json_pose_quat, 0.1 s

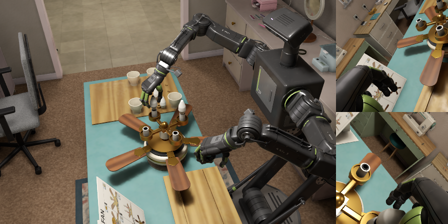R 554 -147 276, -1 0 -100, 94 35 -1, 42, tips 15 19 124, 24 75 125, 6 75 125, -10 40 66, -22 40 59. L 433 345 368, 0 -1 -100, -82 57 -1, 49, tips 15 -15 124, 24 -78 125, 6 -79 126, -9 -40 66, -22 -39 60. Base. Camera 709 1088 1220, -14 -77 -63, -98 21 -4
{"right": {"position": [0.554, -0.147, 0.276], "rotation": [0.003, -0.569, -0.823, 0.003], "gripper": 0.042, "thumb": [0.015, 0.019, 0.124], "index": [0.024, 0.075, 0.125], "middle": [0.006, 0.075, 0.125], "ring": [-0.010, 0.040, 0.066], "little": [-0.022, 0.040, 0.059]}, "left": {"position": [0.433, 0.345, 0.368], "rotation": [0.001, 0.464, -0.886, 0.003], "gripper": 0.049, "thumb": [0.015, -0.015, 0.124], "index": [0.024, -0.078, 0.125], "middle": [0.006, -0.079, 0.126], "ring": [-0.009, -0.040, 0.066], "little": [-0.022, -0.039, 0.060]}, "base": [0.000, 0.000, 0.000]}

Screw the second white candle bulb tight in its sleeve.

{"right": {"position": [0.554, -0.148, 0.275], "rotation": [0.004, -0.417, -0.909, 0.000], "gripper": 0.041, "middle": [0.006, 0.076, 0.125]}, "left": {"position": [0.433, 0.346, 0.368], "thumb": [0.015, -0.014, 0.124], "little": [-0.021, -0.039, 0.059]}}
